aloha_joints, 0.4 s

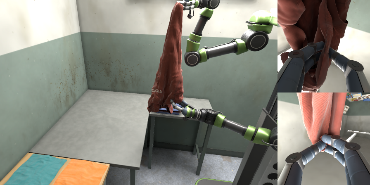R joints 2 63 133 17 -107 -96, 564 -93 1761, 58 80 -14, -81 57 -12, 0, tips 0 -4 144, 12 5 147, -12 7 146. L joints -33 -14 105 -106 -40 20, 545 0 1226, 80 -55 24, 56 83 0, 0, tips 0 11 147, 12 -6 149, -12 -6 148. Torso joints 837. Base. Camera 638 955 1760, 12 -88 -46, -99 -14 2
[-0.571, -0.242, 1.827, -1.843, -0.702, 0.358, 0.00, 0.000, 0.011, 0.147, 0.012, -0.006, 0.149, -0.012, -0.006, 0.148, 0.037, 1.105, 2.321, 0.302, -1.870, -1.670, 0.00, 0.000, -0.004, 0.144, 0.012, 0.005, 0.147, -0.012, 0.007, 0.146, 0.837, 0.000, 0.000, 0.000]

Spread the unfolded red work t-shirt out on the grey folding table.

[-0.572, -0.242, 1.826, -1.840, -0.711, 0.354, 0.00, 0.000, -0.026, 0.124, 0.012, 0.020, 0.132, -0.012, 0.020, 0.132, 0.043, 1.103, 2.321, 0.308, -1.866, -1.668, 0.00, 0.000, 0.024, 0.125, 0.012, -0.020, 0.132, -0.012, -0.017, 0.133, 0.837, 0.000, 0.000, 0.000]
